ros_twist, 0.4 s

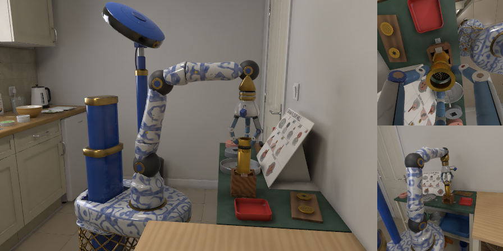R 443 82 204, 0 0 -100, -93 38 0, 50, tips 0 -31 146, 29 16 146, -30 18 146. Base. Camera 716 -934 468, -44 88 -20, 89 45 0

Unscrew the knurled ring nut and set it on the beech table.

twist: {linear: {x: 0.021, y: -0.117, z: 0.044}, angular: {x: -0.01, y: 0.01, z: -0.27}}
gripper: {position: 0.036}
thumb: {thumb_x: 0.000, thumb_y: 0.000, thumb_z: 0.000}
index: {index_x: 0.000, index_y: 0.000, index_z: 0.000}
middle: {middle_x: 0.000, middle_y: 0.000, middle_z: 0.000}
cmd_vel: {linear: {x: 0.000, y: 0.000}, angular: {z: 0.000}}
